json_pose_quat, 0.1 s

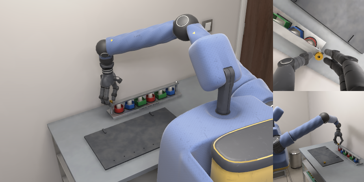R 897 132 909, 0 1 -100, -62 78 1, 33, tips 0 -28 176, 15 28 178, -15 27 178. Base. Camera -563 487 1822, 82 -29 -50, -36 -93 -6
{"arm": {"position": [0.897, 0.132, 0.909], "rotation": [0.004, -0.328, 0.945, 0.004], "gripper": 0.033, "thumb": [0.000, -0.028, 0.176], "index": [0.015, 0.028, 0.178], "middle": [-0.015, 0.027, 0.178]}, "base": [0.000, 0.000, 0.000]}

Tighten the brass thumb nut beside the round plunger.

{"arm": {"rotation": [0.006, -0.543, 0.839, 0.005], "thumb": [0.000, -0.029, 0.176], "index": [0.015, 0.027, 0.178], "middle": [-0.015, 0.028, 0.178]}}
